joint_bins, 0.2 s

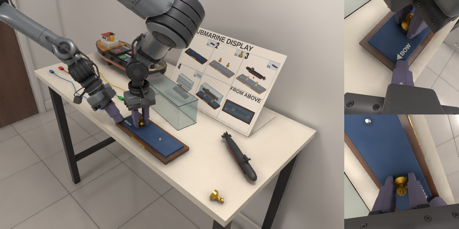R joints 31 52 -74 93 -55 -34 62, 329 -296 39, 0 0 -100, -79 61 0, 25. L joints 40 -2 -101 63 -21 -20 48, 317 -211 34, 8 -57 -82, -99 -14 0, 0. Torso joints 619. Base. Camera -362 -735 636, 75 34 -57, 43 -90 2

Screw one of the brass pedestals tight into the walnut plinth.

116 126 145 127 124 123 206 1 128 128 128 127 128 128 128 0 129 128 128 128
